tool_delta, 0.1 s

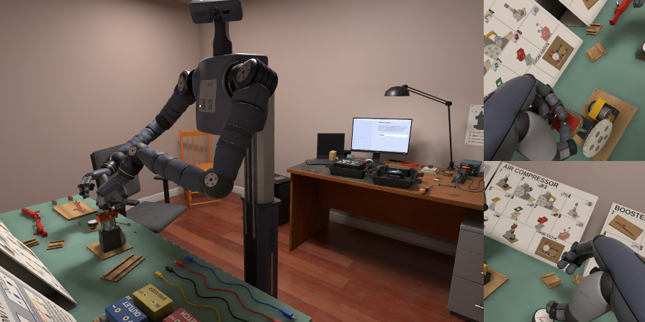R -594 400 1119, 5 81 -58, -52 -48 -71, 46, tips 15 16 124, 24 77 126, 7 77 126, -10 40 66, -21 39 60. L -448 396 952, 0 100 0, 94 0 34, 1, tips 17 -33 106, 19 -55 109, 7 -43 74, -10 -40 66, -21 -39 59. Base. Camera 1383, 0 23 97, 100 2 0

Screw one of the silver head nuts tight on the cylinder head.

R501501501500500500501t500500500i500500500m500501500r500500500l500500500 L499500501500499502499t501496498i501503497m500500499r500499499l500500499 B500500500
